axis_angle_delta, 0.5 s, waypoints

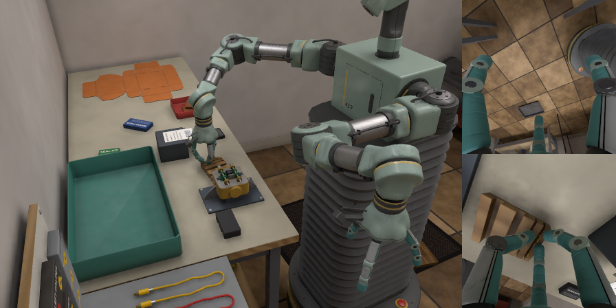R 509 -309 37, 0 0 -100, 1 -100 0, 16, tips 0 -16 146, 14 8 147, -14 8 146. L 426 459 218, 0 0 -100, 0 -100 0, 142, tips 0 82 147, 71 -41 147, -71 -41 147. Base. Camera 942 894 903, -34 -76 -55, -90 43 -4

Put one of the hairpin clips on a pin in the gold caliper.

right position: 0.0 0.0 -0.2; gripper: 0.2; thumb: 0.0 0.8 0.0; index: -0.8 -0.5 0.0; middle: 0.7 -0.4 0.1
left position: 0.0 0.0 0.0
